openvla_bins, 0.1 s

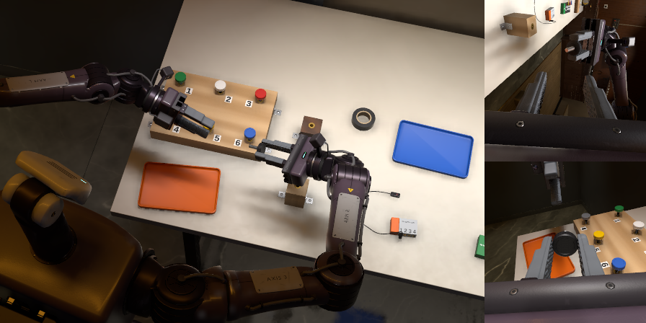R 51 -27 1891, -89 -25 39, 42 -78 47, 29. L -85 -78 1894, 88 47 8, 27 -36 -89, 45. Camera 2667, 2 -47 -88

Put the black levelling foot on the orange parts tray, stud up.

123 126 127 135 118 130 0 133 130 129 123 139 122 104
